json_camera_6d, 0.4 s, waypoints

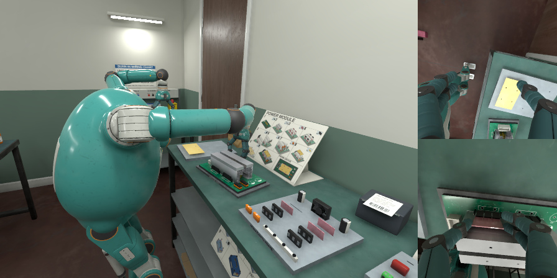R 135 85 1055, -25 96 16, 68 29 -67, 51, tips 0 -35 146, 12 32 147, -12 35 147. L -281 -151 1286, -3 95 31, 83 -14 54, 105, tips 0 62 145, 12 -61 147, -12 -61 147. Base. Camera 482, 2 -95 -31
{"right": {"position": [0.135, 0.085, 1.055], "rotation": [0.690, 0.053, 0.722, 0.681, 0.291, -0.672], "gripper": 0.051, "thumb": [0.000, -0.035, 0.146], "index": [0.012, 0.032, 0.147], "middle": [-0.012, 0.035, 0.147]}, "left": {"position": [-0.281, -0.151, 1.286], "rotation": [-0.555, -0.273, 0.786, 0.831, -0.144, 0.537], "gripper": 0.105, "thumb": [0.000, 0.062, 0.145], "index": [0.012, -0.061, 0.147], "middle": [-0.012, -0.061, 0.147]}, "base": [0.000, 0.000, 0.000]}

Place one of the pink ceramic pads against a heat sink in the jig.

{"right": {"position": [0.134, 0.091, 1.057], "rotation": [0.690, 0.052, 0.722, 0.681, 0.291, -0.672], "gripper": 0.049, "thumb": [0.000, -0.034, 0.146], "index": [0.012, 0.032, 0.147], "middle": [-0.012, 0.031, 0.147]}, "left": {"position": [-0.281, -0.151, 1.286], "rotation": [-0.555, -0.273, 0.786, 0.831, -0.144, 0.537], "gripper": 0.106, "thumb": [0.000, 0.061, 0.145], "index": [0.012, -0.061, 0.147], "middle": [-0.012, -0.061, 0.147]}, "base": [0.000, 0.000, 0.000]}
